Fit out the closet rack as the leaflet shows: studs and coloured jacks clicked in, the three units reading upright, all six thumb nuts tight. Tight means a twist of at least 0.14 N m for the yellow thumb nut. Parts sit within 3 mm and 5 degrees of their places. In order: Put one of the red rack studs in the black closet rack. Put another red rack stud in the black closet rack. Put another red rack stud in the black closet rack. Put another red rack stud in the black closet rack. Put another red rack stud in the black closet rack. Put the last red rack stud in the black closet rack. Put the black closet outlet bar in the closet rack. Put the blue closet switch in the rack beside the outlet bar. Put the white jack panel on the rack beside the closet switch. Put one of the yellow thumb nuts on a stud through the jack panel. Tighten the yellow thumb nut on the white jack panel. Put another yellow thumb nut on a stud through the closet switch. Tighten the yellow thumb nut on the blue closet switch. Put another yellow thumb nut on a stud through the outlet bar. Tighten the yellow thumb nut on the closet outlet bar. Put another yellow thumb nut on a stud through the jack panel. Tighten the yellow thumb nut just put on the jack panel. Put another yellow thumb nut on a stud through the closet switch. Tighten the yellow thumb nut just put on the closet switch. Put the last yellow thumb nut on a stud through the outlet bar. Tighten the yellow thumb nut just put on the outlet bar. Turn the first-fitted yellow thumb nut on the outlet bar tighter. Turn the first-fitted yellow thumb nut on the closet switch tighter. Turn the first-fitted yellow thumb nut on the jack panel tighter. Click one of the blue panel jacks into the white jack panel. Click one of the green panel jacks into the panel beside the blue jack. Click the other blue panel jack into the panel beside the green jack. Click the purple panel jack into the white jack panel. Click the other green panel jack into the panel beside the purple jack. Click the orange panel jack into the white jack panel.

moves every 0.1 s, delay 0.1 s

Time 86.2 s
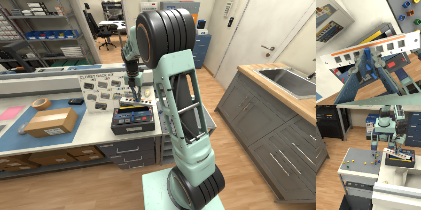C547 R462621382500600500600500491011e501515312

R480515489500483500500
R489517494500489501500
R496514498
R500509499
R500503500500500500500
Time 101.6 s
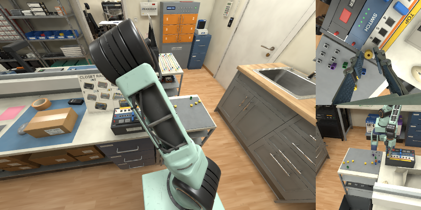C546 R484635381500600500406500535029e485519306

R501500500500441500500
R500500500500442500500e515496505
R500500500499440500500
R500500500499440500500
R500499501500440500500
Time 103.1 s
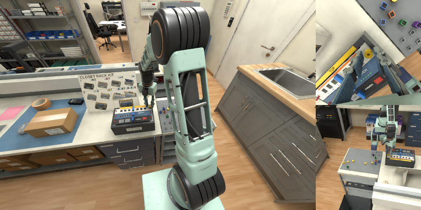C547 R484634381501600499597499475022e509514314

hold
hold
hold
R500500499500502500500
R500500499500520500500
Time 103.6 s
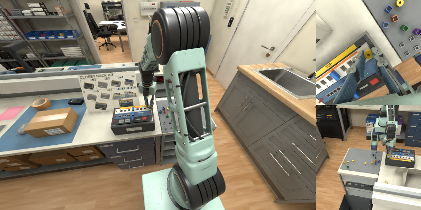C547 R484634381501600500597499476019e508514314

R500500499500544500500
R500500499500557501500
R500500499500559501500
R500500499500559500500
R500500499500559500500e484502495
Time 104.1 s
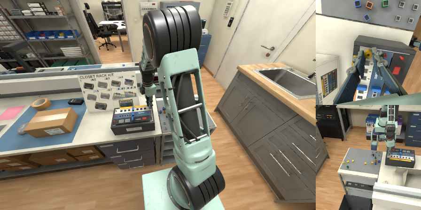C547 R484634381500600500534500406019e503514312

R500500499500560500500
R500500499500560500500
R500500500500559500500
R500500500500560500500e483504495
R500500500500560501500
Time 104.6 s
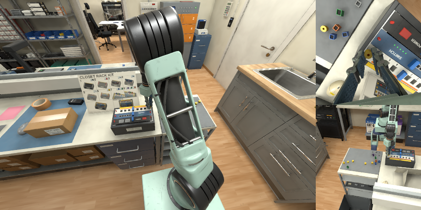C546 R484634381500600500429500429019e495515309

R500500500500559501500
R500500500500559500500
R500500500500560500500e481507495
R500500500500560500500
R500500500500559500500
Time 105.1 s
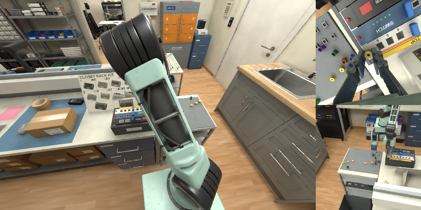C546 R484634381500600500405500533019e486518306

R500500499500559500500e480510495
R500500499500559500500
R500500499500560500500
R500500499500559500500
R500500499500559500500e477515495
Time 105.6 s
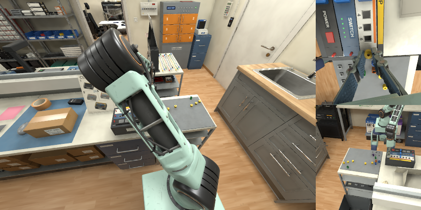C547 R484634381500600500488500599019e475524304

R500500499500559500500
R500500499500559499500
R500500499500560499500
R500500498500559500500
R500500498500559500500e480521498
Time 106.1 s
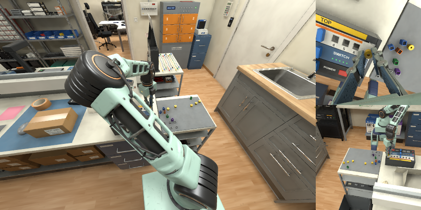C547 R484634382500600500584500554019e465533302

R500500498499560499500
R500500498499558499500
R500500498499540500500
hold
hold
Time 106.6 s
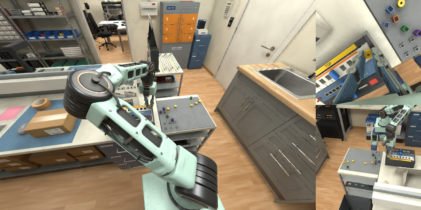C547 R484634382500600500597500477019e458541301

R500500498500500500500
hold
hold
R500500500500500500500
hold
hold
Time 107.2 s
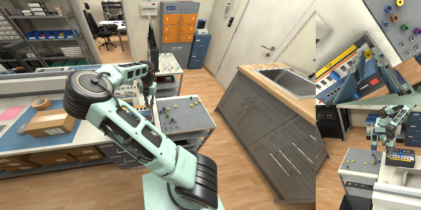C546 R484634382500600500597500476019e458541301

hold
R500500499500500500510
hold
R500500500
hold
R500500500500499500500
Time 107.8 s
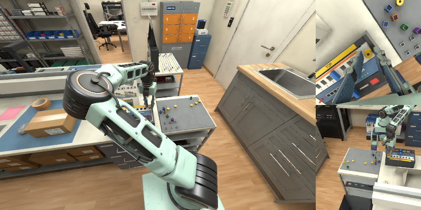C546 R484634382500600500597500476029e458541301

R500500499499483500500
R500500499499460499500
R501500500500445499500e513484500
R500500500500441500500
R500500500500440500500
